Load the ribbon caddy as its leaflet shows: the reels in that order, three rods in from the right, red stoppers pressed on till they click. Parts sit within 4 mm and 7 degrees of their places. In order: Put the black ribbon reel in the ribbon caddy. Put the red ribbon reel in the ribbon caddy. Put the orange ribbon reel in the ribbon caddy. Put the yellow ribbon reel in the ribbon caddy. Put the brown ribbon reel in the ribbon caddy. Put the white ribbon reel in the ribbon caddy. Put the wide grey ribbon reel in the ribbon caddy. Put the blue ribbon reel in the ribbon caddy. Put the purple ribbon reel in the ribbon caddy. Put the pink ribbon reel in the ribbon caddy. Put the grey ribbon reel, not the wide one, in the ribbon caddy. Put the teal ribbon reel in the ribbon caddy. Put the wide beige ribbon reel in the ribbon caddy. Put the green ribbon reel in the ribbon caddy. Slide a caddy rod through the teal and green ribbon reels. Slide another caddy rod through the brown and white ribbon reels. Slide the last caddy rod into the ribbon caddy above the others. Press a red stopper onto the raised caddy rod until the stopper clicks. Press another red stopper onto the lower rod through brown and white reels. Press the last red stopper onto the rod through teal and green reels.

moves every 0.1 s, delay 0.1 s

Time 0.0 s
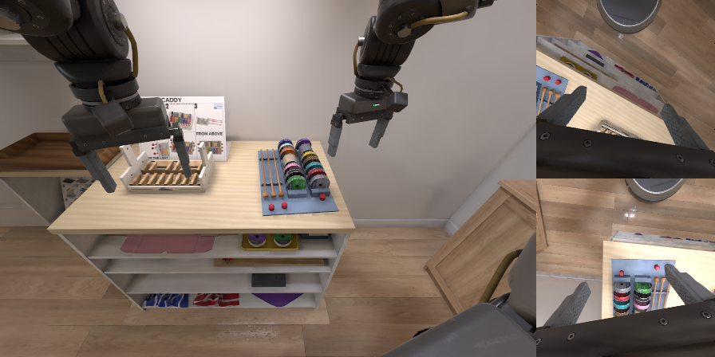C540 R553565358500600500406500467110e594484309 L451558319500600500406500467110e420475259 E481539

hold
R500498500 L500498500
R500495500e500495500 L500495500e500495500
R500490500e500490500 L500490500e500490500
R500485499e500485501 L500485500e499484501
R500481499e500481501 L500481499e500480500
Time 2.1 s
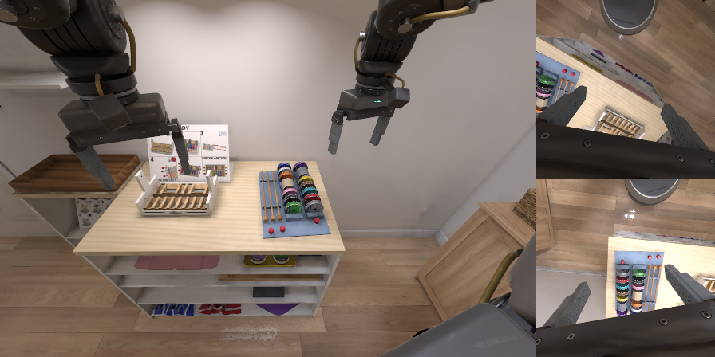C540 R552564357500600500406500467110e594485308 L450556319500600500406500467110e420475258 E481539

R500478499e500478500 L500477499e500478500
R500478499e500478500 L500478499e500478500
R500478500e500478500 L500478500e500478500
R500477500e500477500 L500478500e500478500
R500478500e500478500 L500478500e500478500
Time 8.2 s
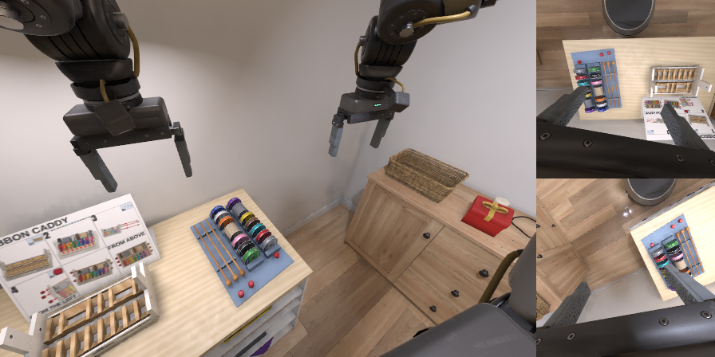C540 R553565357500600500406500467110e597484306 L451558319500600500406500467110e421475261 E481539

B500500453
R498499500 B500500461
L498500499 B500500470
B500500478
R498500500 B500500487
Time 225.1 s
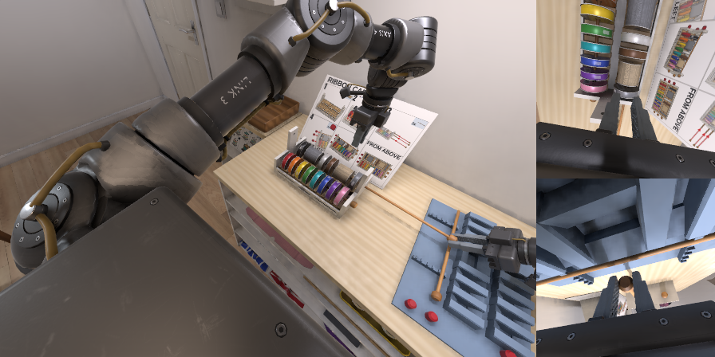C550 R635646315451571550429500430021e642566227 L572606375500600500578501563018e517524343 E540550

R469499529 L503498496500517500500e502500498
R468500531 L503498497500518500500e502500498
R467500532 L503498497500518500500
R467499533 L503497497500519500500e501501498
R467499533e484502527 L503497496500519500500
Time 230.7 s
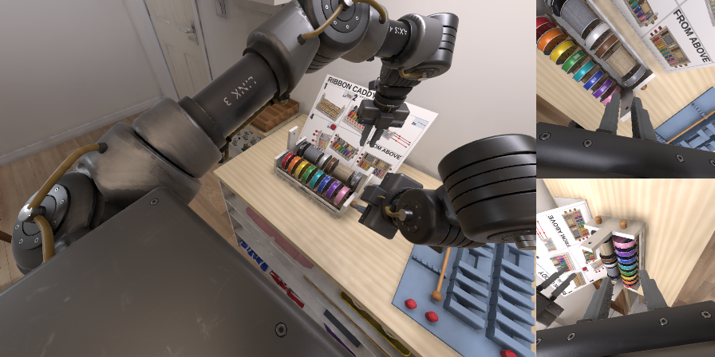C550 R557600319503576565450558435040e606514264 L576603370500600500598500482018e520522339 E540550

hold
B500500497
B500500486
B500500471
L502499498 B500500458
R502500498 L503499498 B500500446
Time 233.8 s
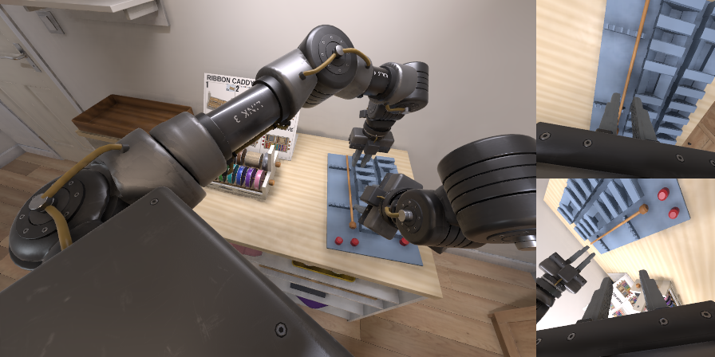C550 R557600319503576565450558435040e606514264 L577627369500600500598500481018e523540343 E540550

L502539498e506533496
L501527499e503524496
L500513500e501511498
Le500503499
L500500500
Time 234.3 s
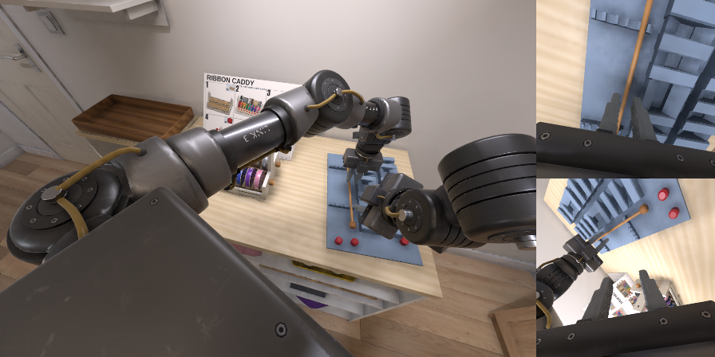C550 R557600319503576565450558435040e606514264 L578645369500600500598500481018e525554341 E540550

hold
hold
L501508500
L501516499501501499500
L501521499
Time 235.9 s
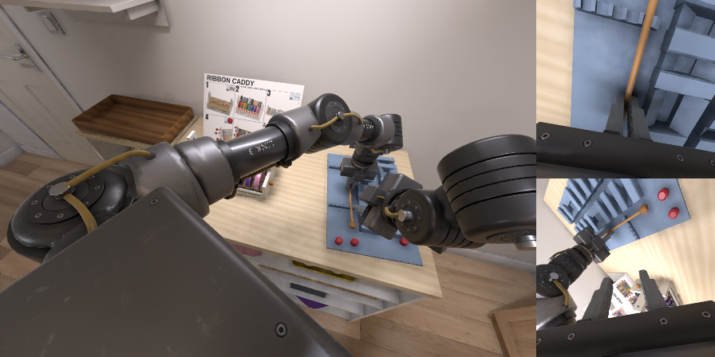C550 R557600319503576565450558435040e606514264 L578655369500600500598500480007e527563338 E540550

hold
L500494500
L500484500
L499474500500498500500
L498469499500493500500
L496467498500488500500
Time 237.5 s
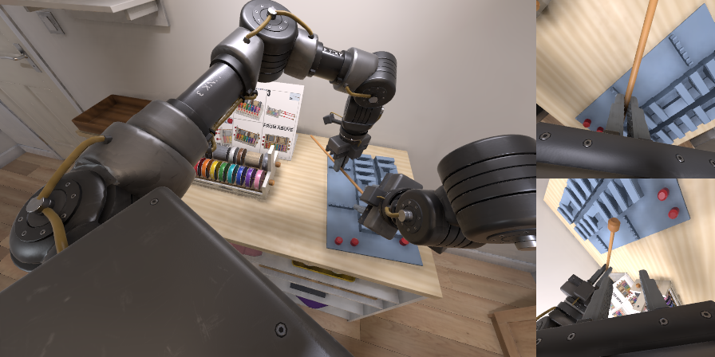C550 R557600319503576565450558435040e606514264 L556621362501600501590499543007e498531360 E540550

L452485485499480501500e458480510
L454486485499480501500e461482507
L456487485499481501500e461487507
L462489487499484500500e465493506
L472492491499488501500e475496504
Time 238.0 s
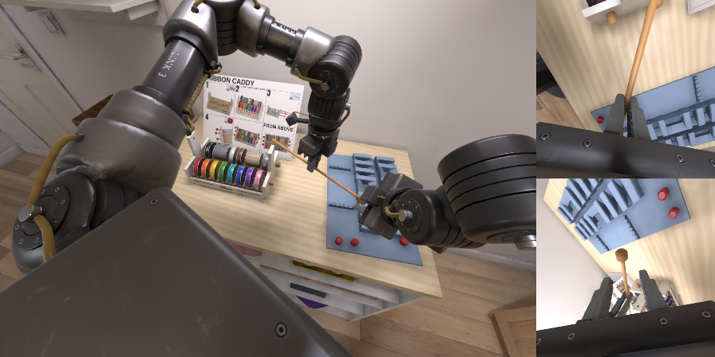C550 R557600319503576565450558435040e606514264 L532613354500600501570499571007e476522365 E540550

L483496495499492501500e486497501
L493499498
L499500499
hold
hold
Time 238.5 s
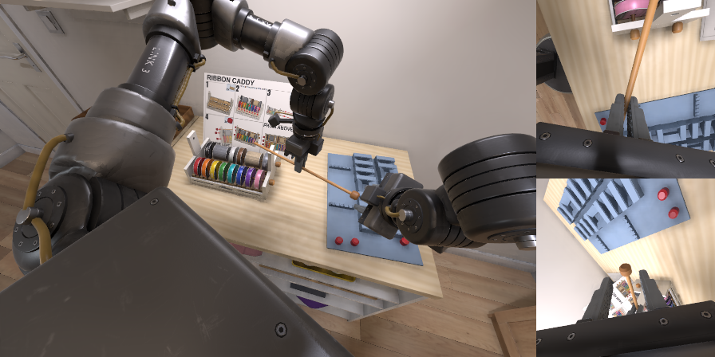C550 R557600319503576565450558435040e606514264 L524610352500600501561500579007e469521366 E540550

B500500501
B500500509
B500500524
L499499500 B500500541
R497500501 L497500501 B500500554
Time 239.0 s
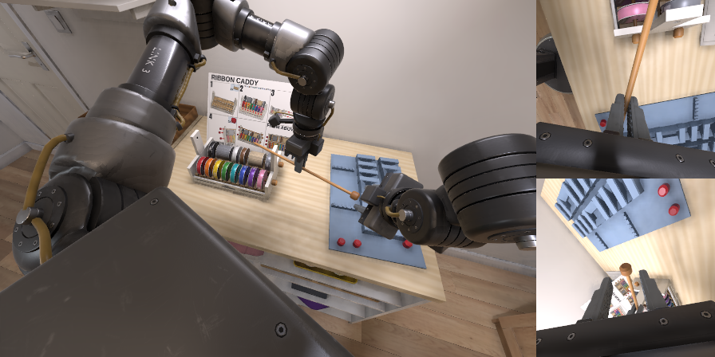C550 R557600319503575566450558435040e606514264 L524610352499600501561500579007e468521366 E540550

B500500563
B500500566
R500499500 L499499499 B500500566
L500499499 B500500561
B500500552
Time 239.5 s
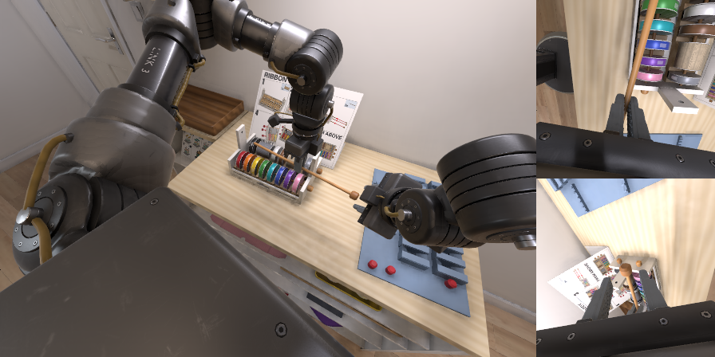C550 R557600319503576565450558435040e605514266 L524610352500600500561500579007e465521365 E540550

B500500538
R501500499 L501500499 B500500521
hold
R503500498 L504499498
L503499499
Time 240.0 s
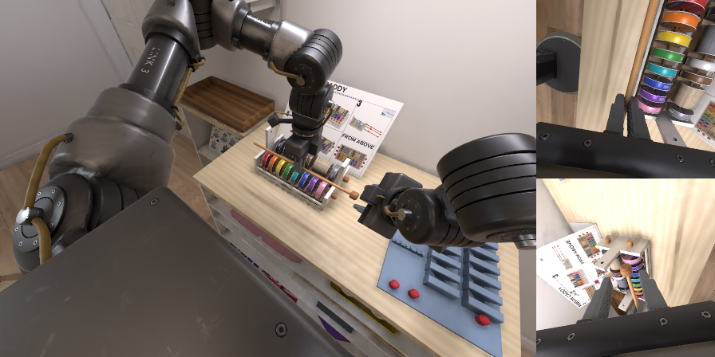C550 R557600319503576565450558435040e606514263 L524610352500600500561500579007e469521366 E540550

hold
hold
R500508507
R502515512
R503520516
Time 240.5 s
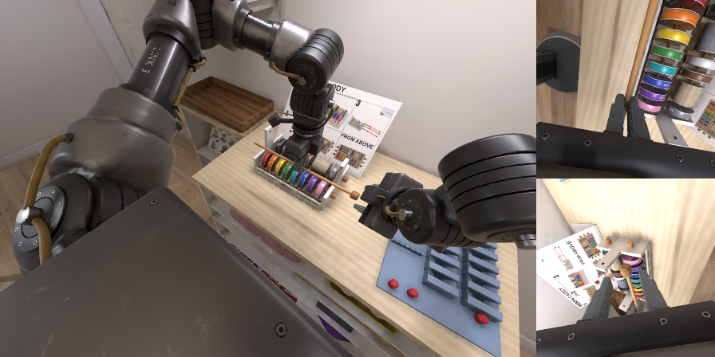C550 R558601320503576565450558435040e607515264 L524610352500600500561500579007e469521366 E540550

R502519516
R501515513
R500510508
R500504504
R500501501
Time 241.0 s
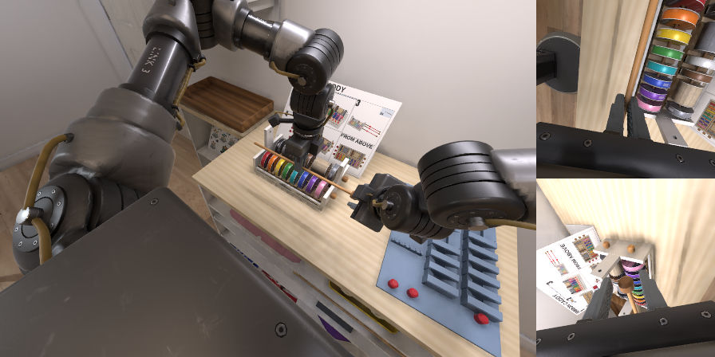C550 R558610327503576565450558435040e608525268 L524610352500600500561500579007e469521366 E540550

hold
R500500500500500501472
hold
hold
hold
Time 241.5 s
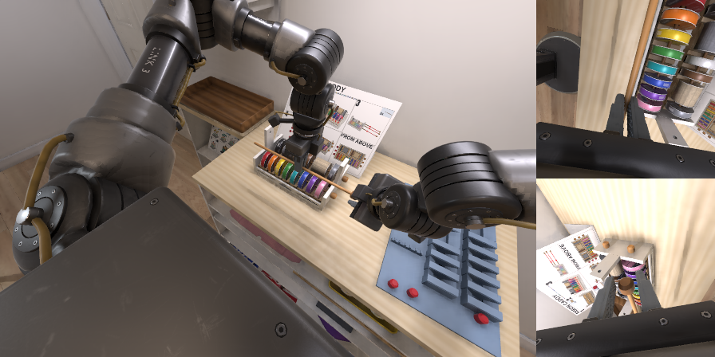C550 R558610327502576565450557435021e608526267 L524610352500600500561500579007e469521366 E540550

L500500499500500500523
hold
hold
hold
hold
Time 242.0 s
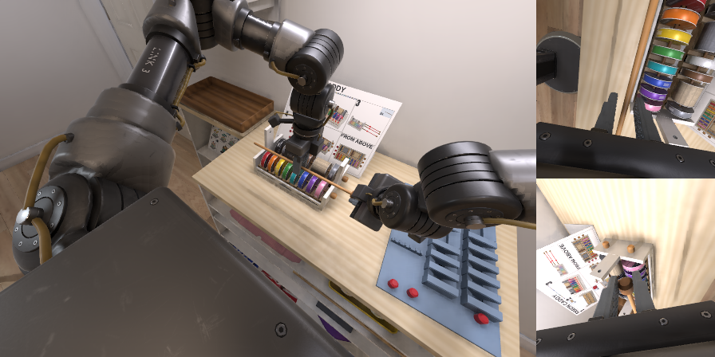C550 R558610327502576565450557435021e608526267 L524610352500600500561500579030e469521366 E540550

hold
R501500498 L500498500
R508500493 L500489500e499487495
R517499487 L500479500e497476491
R524492482501500499500 L501470499e494474490
R528485480503500498500 L502467501499500499510e490480492
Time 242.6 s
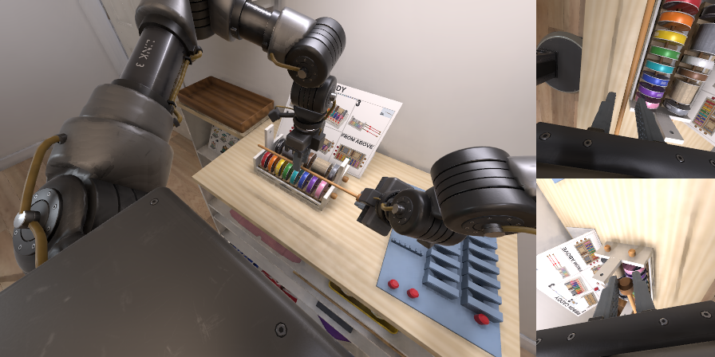C550 R563609324502576565450557435021e612526264 L524605352500600500561500579030e468516364 E540550

R532481484506501495500 L507472515496500495500e484491497
R536482491509501492500 L513481531493500492500e483501503
R544491494509500492500 L517495545493500491500e491510506
R552500493508500494500 L519506550494500493500
R557507489507500495500 L520513548496500495500
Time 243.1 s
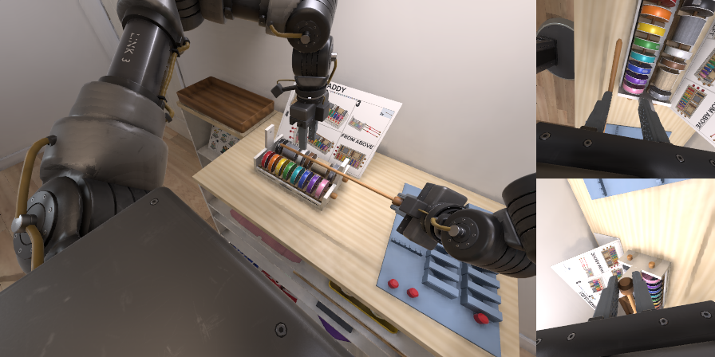C550 R585603317511566575457571444021e630526245 L531596367511599491561501579040e464514364 E540550

R558509487506500496500e545540437 L521514543498500496500
R555509488506500496500 L515513534499500496500
R553509489506500496500 L508509524499500497500
R553509489506500495500 L502506514
R554510489506500495500 L501502505
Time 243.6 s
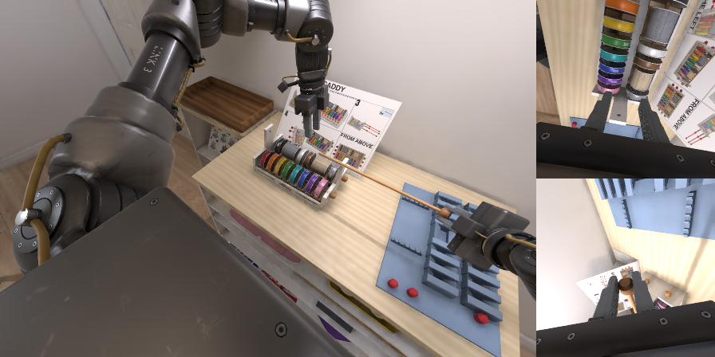C550 R612607312516557581462579451021e647547213 L537601383516598487561500579040e470520366 E540550

R554512489506500496500e508531444
R552514489507500495500e503527452
R545518491509499493500e499531461
R535521495511499492500e497535471
R518522500509500493500
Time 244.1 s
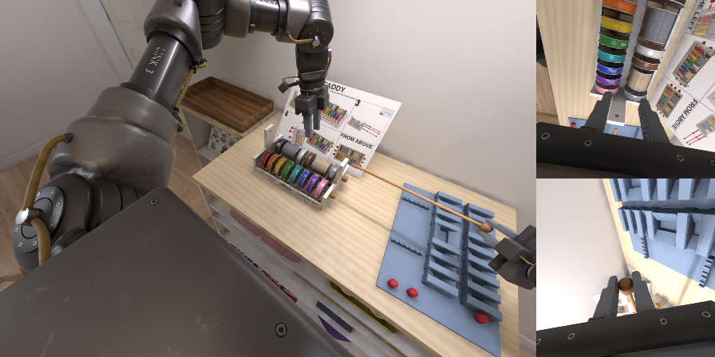C550 R635614308520547586469587460021e649559193 L537601383516598488561500579040e470520366 E540550

R501521505506500496500
R488514509503500498500
R485505511
R489500508
hold
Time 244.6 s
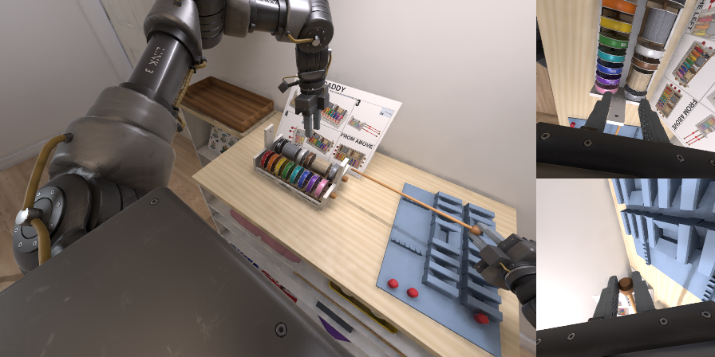C550 R634621310523539589474591467021e647571193 L537601383516598488561500579040e470520366 E540550

hold
hold
hold
hold
R500499501
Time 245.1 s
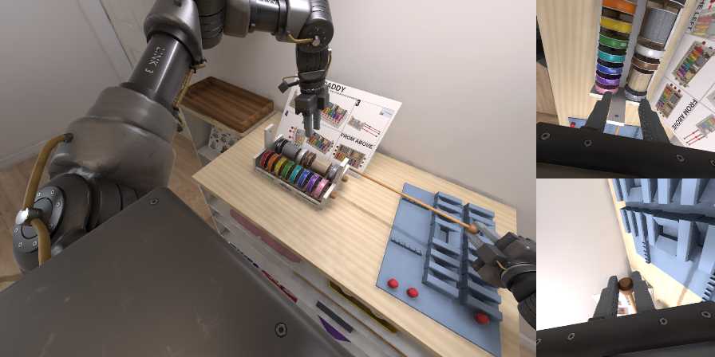C550 R634621311522539589474591467021e647571194 L537601383516598488561500579040e470520366 E540550

L499500500
hold
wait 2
R496499499
R492499499
R490499501 L500500500
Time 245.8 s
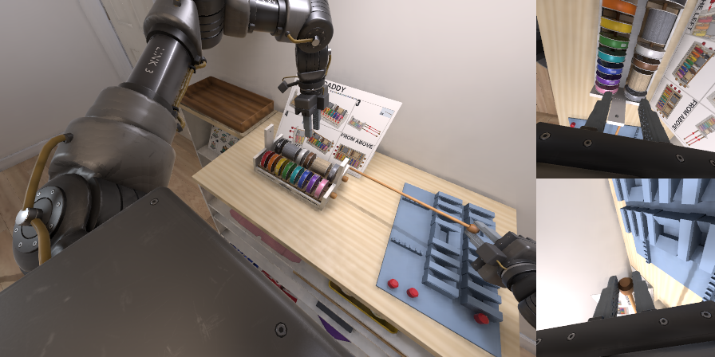C550 R633621311522539589474591467021e647571194 L537601383516598488561500579040e469520366 E540550

R490499503
R489500506
R487500509
R484500513e499501518
R483500513
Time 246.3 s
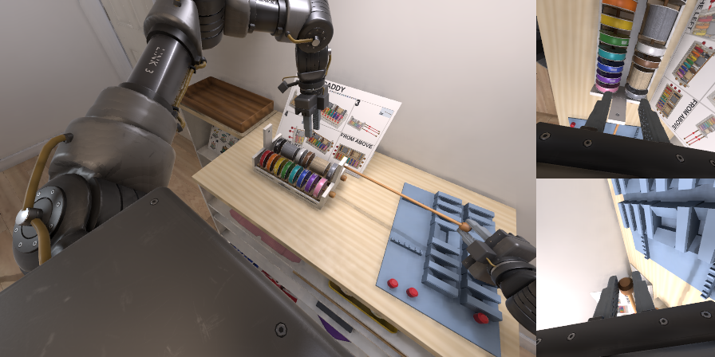C550 R628621313523539589474591467021e646573200 L537601383516598488561500579040e469520366 E540550

R487500510 L498500501
hold
hold
R499499500 L501500500
hold
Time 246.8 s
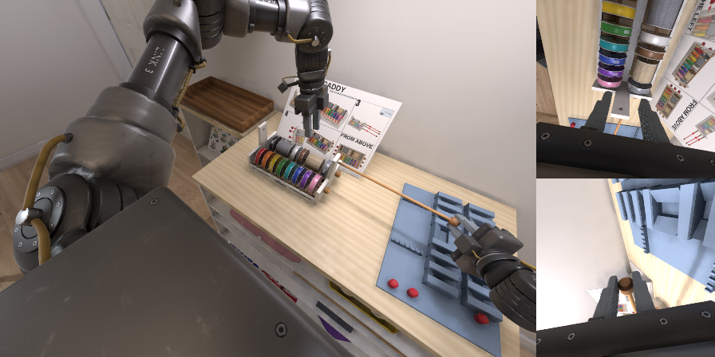C550 R625621316523539589474591467021e646573203 L537601383516598488561500579040e469520366 E540550

L500500500
R502500500
R506500499500498501500
R510500500501496501500
R511500504501494501500
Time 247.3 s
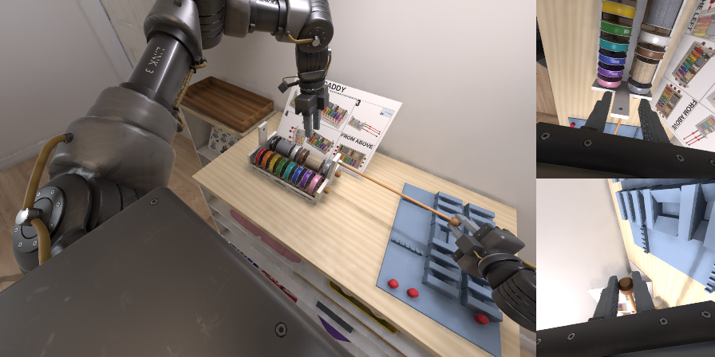C550 R626621316522539589474591467021e647573202 L537601383516598488561500579040e470520366 E540550

R511501507501494501500
R509500508501494502500
R506500505
R503500502
hold
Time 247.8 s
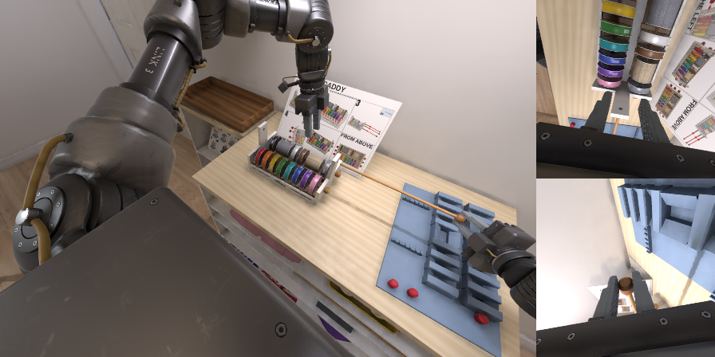C550 R630621319512538592475591466021e647571200 L537601383516598488561500579040e470520366 E540550

hold
R497500502
R494500505
R492500506
R491500506
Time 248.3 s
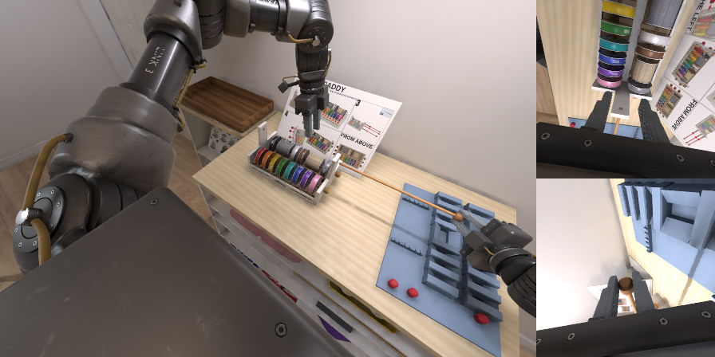C550 R629621320512538592475591466021e647571202 L537601383516598488561500579040e470520366 E540550

R489500507500499500500
R488500508
R487500509e498500514
R487500509
R492499506
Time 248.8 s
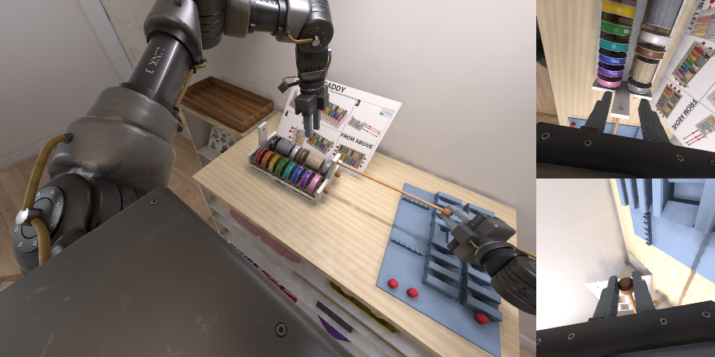C550 R623621324512538592475591466021e646572208 L537602383516598488561500579040e470520366 E540550

hold
hold
hold
R500500500
R494500504 L494501502501500499500
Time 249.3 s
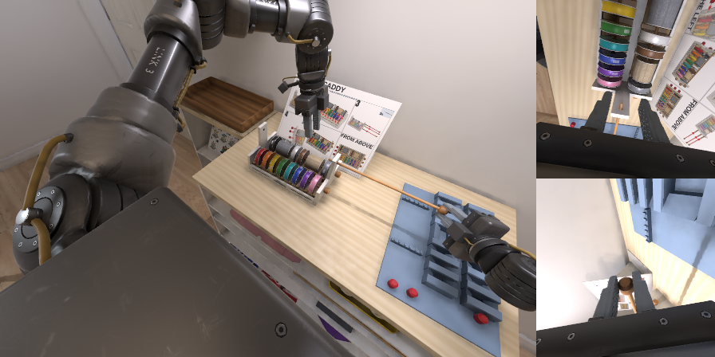C550 R622621325512538592475591466021e646573209 L537602383516598488561500579040e470520366 E540550

R484500511 L484501506503500499500
R476499517 L471502511506499498500
R471499520 L459503515509499498500
R468499523e490505533 L450504518511498497500e445500500
R465499525e487505538 L447503519512498497500e442503498
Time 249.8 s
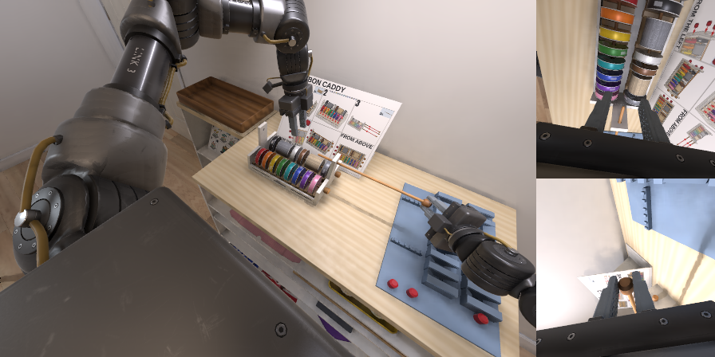C550 R611621333512538592475591466021e643575220 L522603389520598499560489579040e452521367 E540550

R463499527e484506540 L447503519512498497500e439514497
R461500528e482507540 L446503520512498498500
R461500528e479508540 L446504520512498498500
R461499528e477507539 L447504520513499497500
R462499528e475507538 L448503518513499497500
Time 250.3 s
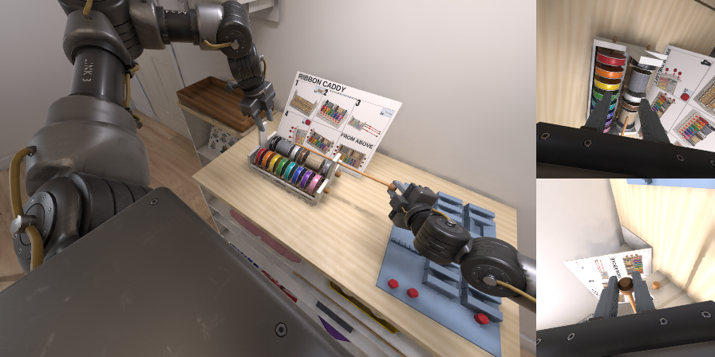C550 R592621347512538592475591466021e633579240 L495605399525595521556468576040e421528363 E540550

R461499528e473507537 L450503517512498498500
R462500527e472507535 L457502515510498498500e458528483
R463500526 L468502512507499499500e467526486
R469500522 L480501508504499499500
R478499516
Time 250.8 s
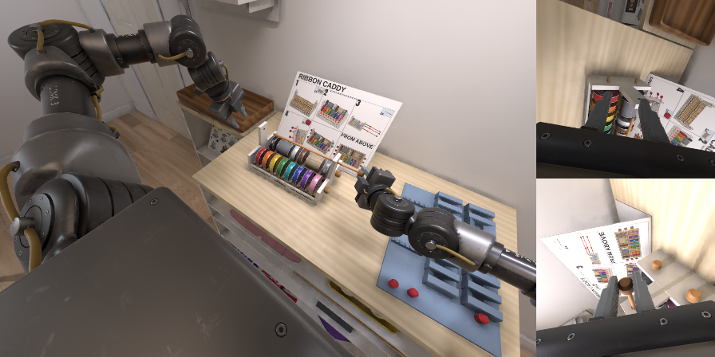C550 R573621361512538592475591466021e620582256 L476606406527589536553455572040e402540356 E540550

R489500508 L499500500
R496500503
R499500500500500500500
hold
hold
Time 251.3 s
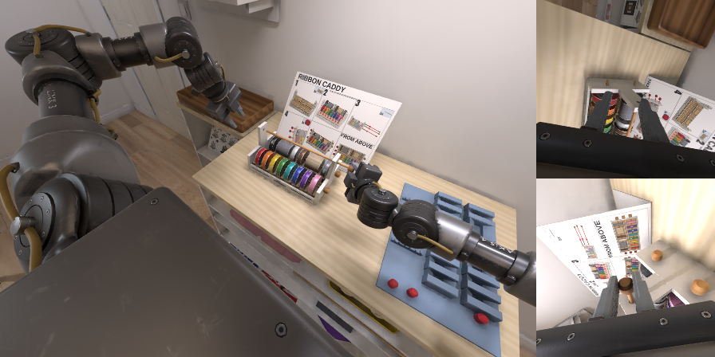C550 R570621363512538592475591465021e617583259 L475606406527589536553455572040e401540356 E540550

hold
hold
L501499499
hold
hold
hold
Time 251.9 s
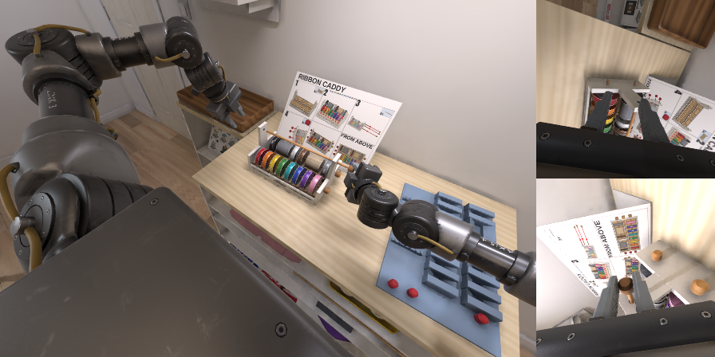C550 R570621363512538592475591465021e617583259 L475606406527589536553455572040e402540356 E540550

R498500501
R495500503500501500500
R492500505
R491499506
R490499508
R489500508
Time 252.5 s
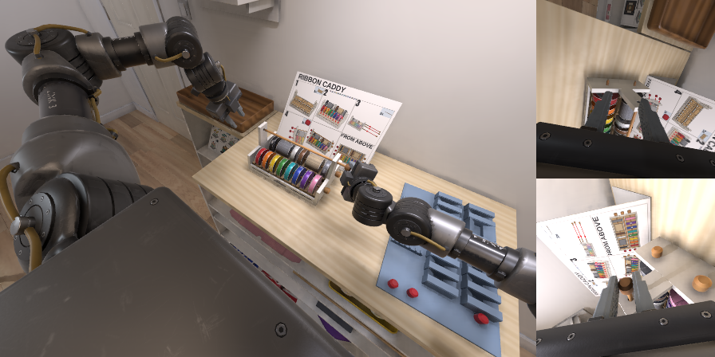C550 R567621365513538592475591466021e614583261 L475606406527589536553455572040e402540356 E540550

R488500508
R489500507
R493500505
hold
hold
